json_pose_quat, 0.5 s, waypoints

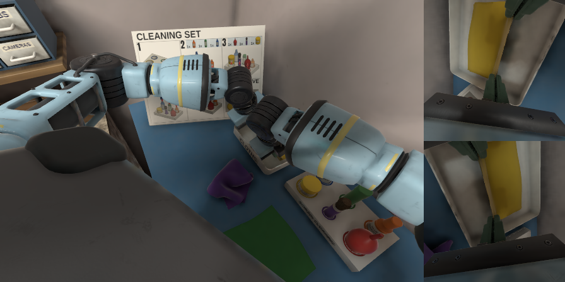R 562 74 19, 38 -19 -91, 80 -42 42, 2. L 619 179 20, 38 -19 -90, -80 42 -43, 2. Base. Head 36 52. Camera 188 44 483, 50 36 -79, 59 -81 0
{"right": {"position": [0.562, 0.074, 0.019], "rotation": [0.183, 0.834, 0.507, 0.118], "gripper": 0.002}, "left": {"position": [0.619, 0.179, 0.020], "rotation": [0.117, -0.505, 0.834, -0.187], "gripper": 0.002}, "base": [0.000, 0.000, 0.000], "head": [0.629, 0.908]}

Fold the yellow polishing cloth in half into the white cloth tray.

{"right": {"position": [0.551, 0.078, 0.008], "rotation": [0.183, 0.834, 0.507, 0.114], "gripper": 0.000}, "left": {"position": [0.610, 0.185, 0.009], "rotation": [0.118, -0.508, 0.833, -0.186], "gripper": 0.001}, "head": [0.627, 0.908]}
